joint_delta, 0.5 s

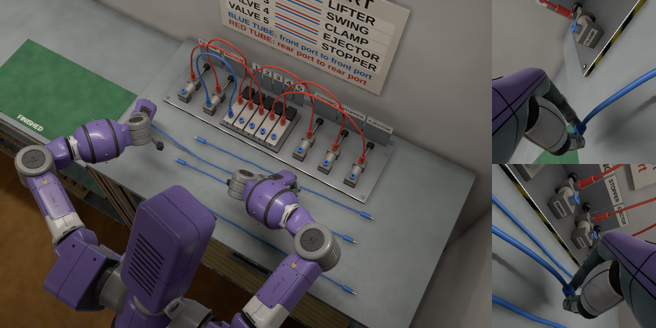R joints 132 17 -113 99 56 -98 84, 565 -102 51, -3 -52 -85, 98 -16 7, 1, tips 13 36 125, 16 59 126, 6 44 66, -10 41 57. L joints 133 70 -114 105 38 -71 50, 556 454 50, -4 52 -85, -98 -18 -7, 2, tips 12 -34 125, 17 -57 127, 7 -44 65, -10 -41 58. Torso joints 359. Base. Camera 16 -322 1482, 36 25 -90, 52 -86 -3

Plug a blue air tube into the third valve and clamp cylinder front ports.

R536623582583534588570499t502514495i503485495m500501497r499501499 L563559557458712573444498t505486495i502514495m500499497r500498498 T498 B500500500
